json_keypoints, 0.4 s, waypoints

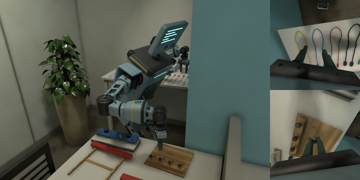R 464 -466 819, 0 -1 -100, -69 72 -1, 15. L 114 522 931, -1 1 -100, -99 13 1, 50. Base. Camera 957 -1256 1547, -59 71 -38, 78 62 -5
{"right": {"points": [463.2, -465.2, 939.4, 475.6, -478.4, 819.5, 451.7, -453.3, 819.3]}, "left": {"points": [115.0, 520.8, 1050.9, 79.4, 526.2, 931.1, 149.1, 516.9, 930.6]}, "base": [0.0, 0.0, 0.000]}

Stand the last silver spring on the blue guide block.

{"right": {"points": [340.7, -476.1, 954.6, 350.6, -485.1, 834.6, 330.5, -467.6, 834.6]}, "left": {"points": [115.1, 520.7, 1050.9, 79.4, 526.2, 931.2, 149.1, 516.8, 930.6]}, "base": [-0.1, 0.1, 0.000]}
